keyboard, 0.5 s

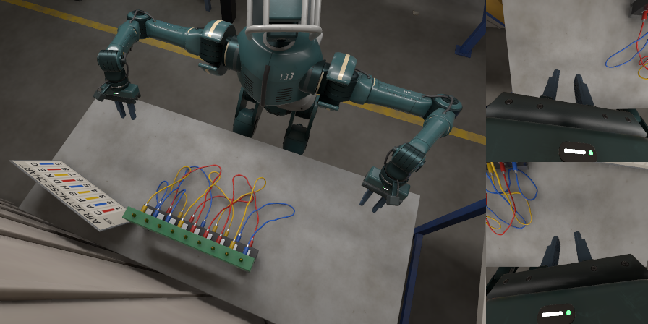R -436 901 586, -6 95 -32, -98 1 21, 28. L 352 899 252, -19 93 -31, -84 1 54, 29. Base. Camera 1935, -3 91 40, 100 3 0

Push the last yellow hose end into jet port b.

L> d4
